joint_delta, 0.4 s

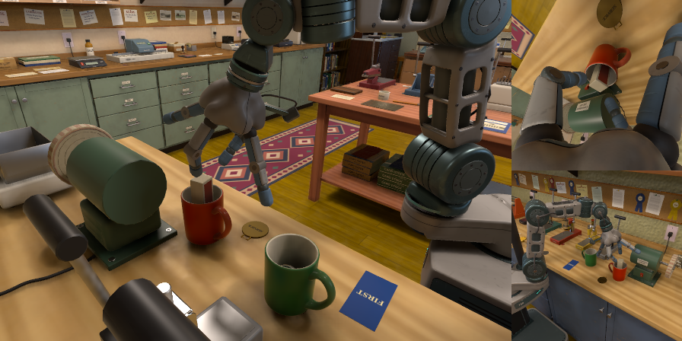R joints -38 -19 5 94 24 59 -64, 495 415 1020, 36 16 -92, -16 98 11, 52, tips 0 -36 157, 124 0 138, 0 35 157, -123 0 139. Torso joints 502. Camera 84 744 1269, 60 -66 -45, -73 -68 2

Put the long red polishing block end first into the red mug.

R494513430482579579405500t500501500i500500500m500500500r500500500
